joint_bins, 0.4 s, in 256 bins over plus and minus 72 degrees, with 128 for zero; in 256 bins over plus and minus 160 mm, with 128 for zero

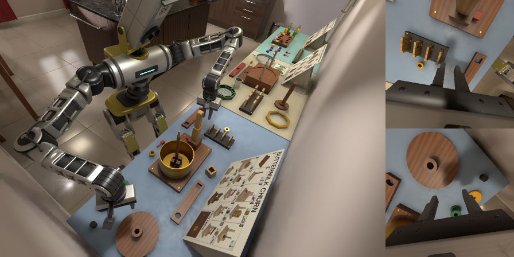R joints 69 60 -64 89 -101 97 51, 472 -365 883, 0 0 -100, -43 -90 0, 58. L joints 123 49 -126 129 -84 70 3, 349 193 909, 7 2 -100, -94 -35 -7, 22. Torso joints 357. Base. Camera 749 -394 1581, -42 52 -74, 68 72 12

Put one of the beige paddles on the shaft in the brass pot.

128 128 128 129 128 128 128 135 119 117 127 108 134 129 105 48 128 128 128 128
